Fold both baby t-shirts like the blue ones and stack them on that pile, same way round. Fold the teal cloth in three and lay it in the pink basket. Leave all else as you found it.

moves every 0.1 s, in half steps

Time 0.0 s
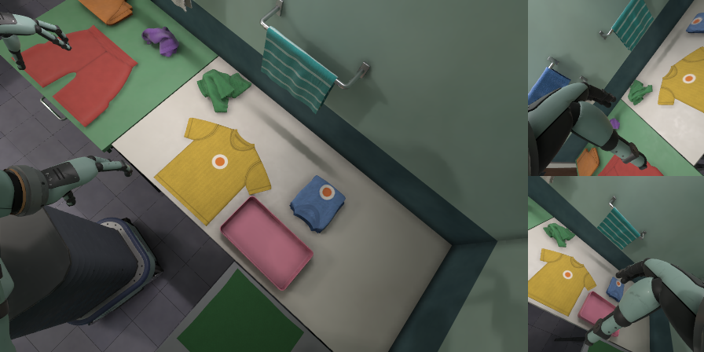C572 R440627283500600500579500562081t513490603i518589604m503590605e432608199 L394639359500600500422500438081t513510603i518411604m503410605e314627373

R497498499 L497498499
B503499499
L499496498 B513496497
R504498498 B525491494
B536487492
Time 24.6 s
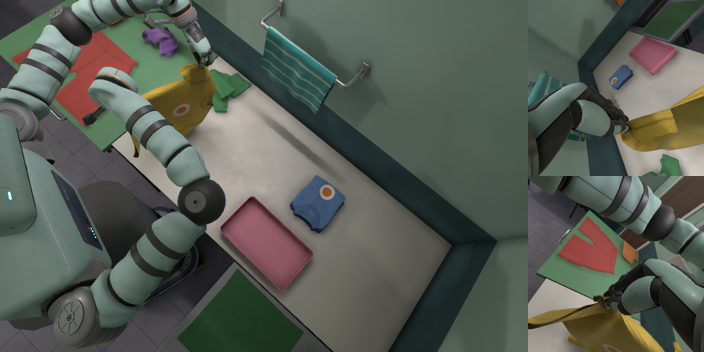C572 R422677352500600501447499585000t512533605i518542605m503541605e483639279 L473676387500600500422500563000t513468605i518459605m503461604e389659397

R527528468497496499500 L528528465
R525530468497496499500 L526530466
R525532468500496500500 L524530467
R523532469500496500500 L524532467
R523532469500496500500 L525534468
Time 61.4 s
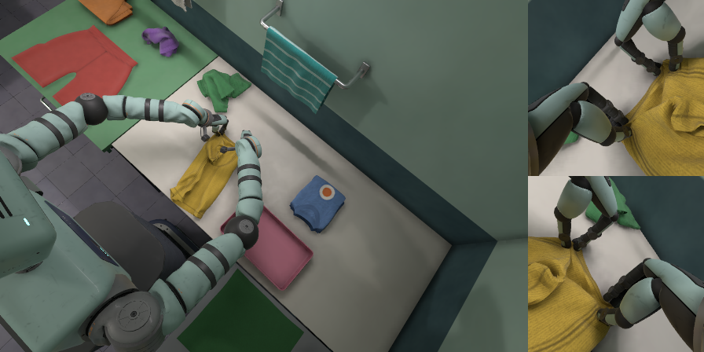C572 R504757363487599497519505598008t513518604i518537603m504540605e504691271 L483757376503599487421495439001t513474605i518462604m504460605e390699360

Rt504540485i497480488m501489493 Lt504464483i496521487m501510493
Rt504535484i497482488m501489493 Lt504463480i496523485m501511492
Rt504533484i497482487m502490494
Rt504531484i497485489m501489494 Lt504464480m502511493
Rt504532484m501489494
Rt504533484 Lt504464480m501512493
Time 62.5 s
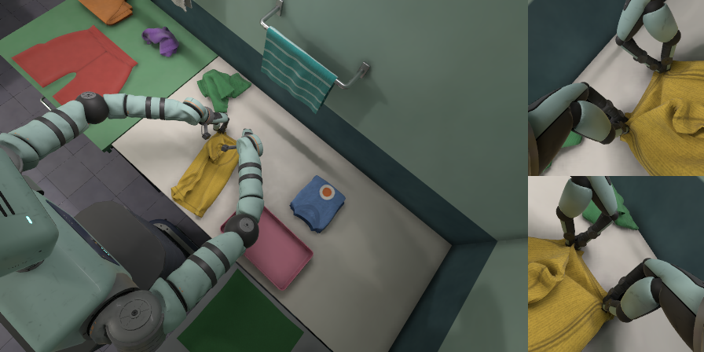C572 R505756364487599497519505598000t513528603i517532601m504537604e504691272 L484756377503599487421495439000t512469604i518462604m504464603e391698361

R506470513 L505472511
R507470510504500500500 L505470511503500496500
R507472510506500499500 L506472513503500496500
R507474510 L508476512503500496500
R504480509504500498500 L506482508
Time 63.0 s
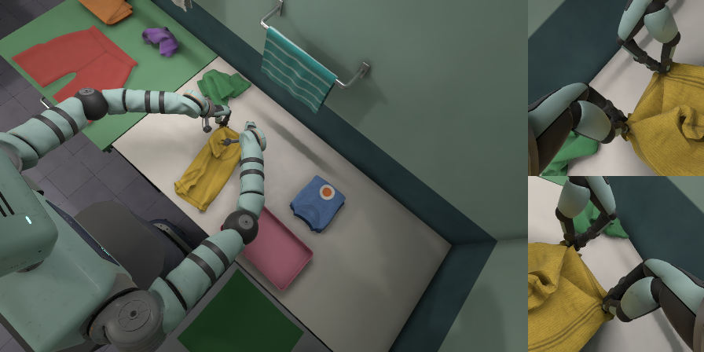C572 R507749368488599501519501598000t513528604i517532602m504537605e503688274 L486749381506599489420498439000t512468603i518462604m504464603e391695362

R502488504 L503488505502500499500
R500492500 L501492502502500499500
hold
hold
hold
hold
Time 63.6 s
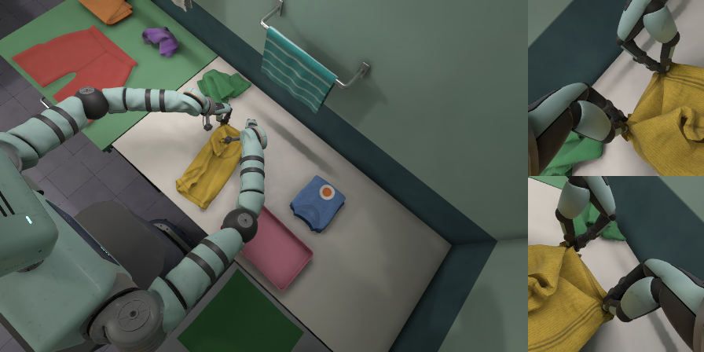C572 R508747370488599502519500598000t513528604i517532602m504537605e503687274 L487747383507599490420500439000t512468603i518462604m504463604e392694362

R497498495
R497498493 Li496523485
hold
hold
hold
hold
hold
hold
hold
hold
hold
hold
Lm501509495
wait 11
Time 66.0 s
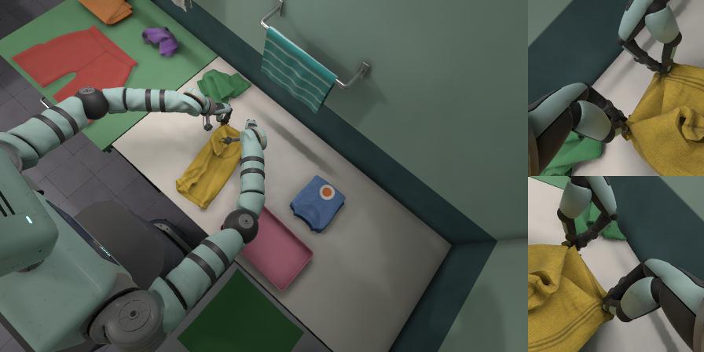C572 R508748369488599502519500598000t513528604i517532602m504537605e503687274 L487748383507599490420500439000t513468603i518462604m504464604e392694362

hold
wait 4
R497486493 L495488494
R492476488502500499500 L492478488
R490468483e525482482 L490468483501500497500
R487464477503500501500e527478478 L488462479e484486512
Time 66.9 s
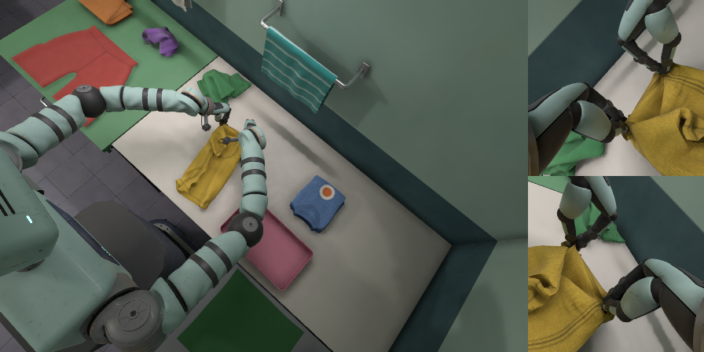C572 R507744368489599503519499598000t513528604i517532602m504537605e507685271 L486744381508599491421501439000t513468603i518462604m504465604e389693364

R486462476503500501500 L485462478501500497500e484484512
R485462474504500500500 L484464476503500496500
R485468472504500500500 L485468472t505467481
R484470470504500500500 L482470471503500496500
R483472468504500500500 L481472469503500496500
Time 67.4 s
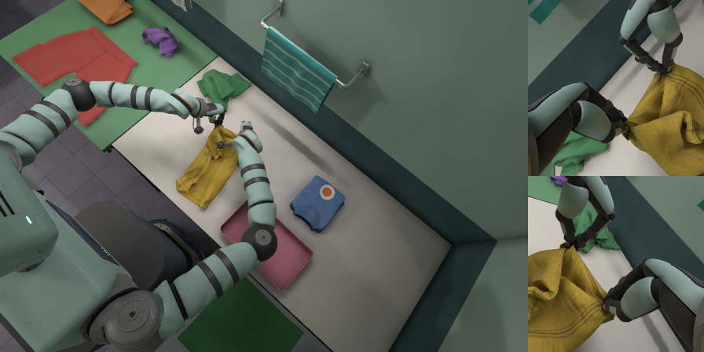C572 R503735361489599507519495598000t513528604i517532602m504537605e515680262 L482735374511599493421505439000t513468603i518462604m504465604e383690367

R480476467504498498500 L479476466503500496500
R479478466506498499500 L479478466505502496500
R479480464506498499500 L479480466504502494500
R479484464506496499500 L477484465504500494500
R479486464506496499500 L478486462504500494500
